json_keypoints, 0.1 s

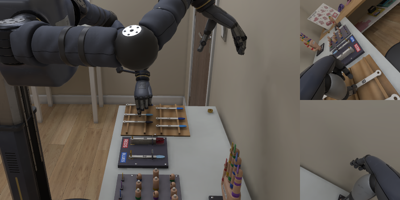R 608 -50 425, 0 0 -100, 100 0 0, 96, tips 15 -12 123, 21 106 124, 4 106 125, -13 107 122, -28 104 102. L 337 195 58, 3 -9 -100, -6 99 -9, 7, tips 15 -31 124, 15 -62 126, 7 -43 74, -10 -40 66, -22 -39 60. Camera 449 -951 699, -5 89 -45, 100 6 0
{"right": {"points": [607.8, -50.1, 545.1, 549.7, -50.0, 425.2, 665.7, -50.0, 425.1], "thumb": [15.0, -12.0, 123.1], "index": [21.1, 105.6, 124.2], "middle": [4.0, 106.3, 125.3], "ring": [-12.5, 106.7, 121.6], "little": [-28.1, 104.3, 102.2]}, "left": {"points": [333.9, 205.7, 177.6, 336.5, 208.5, 57.0, 338.2, 182.0, 59.3], "thumb": [15.0, -31.0, 124.4], "index": [15.2, -61.9, 125.8], "middle": [6.7, -43.5, 73.9], "ring": [-10.0, -40.4, 65.8], "little": [-21.8, -39.2, 59.7]}}

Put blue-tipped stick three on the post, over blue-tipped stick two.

{"right": {"points": [608.0, -50.1, 545.1, 549.9, -50.0, 425.1, 665.9, -50.2, 425.1]}, "left": {"points": [327.3, 248.2, 172.5, 328.3, 251.0, 51.8, 329.8, 224.5, 54.2], "thumb": [14.8, -31.1, 124.4], "index": [15.0, -61.8, 125.8], "middle": [6.6, -43.5, 74.0], "little": [-21.5, -39.3, 59.8]}}
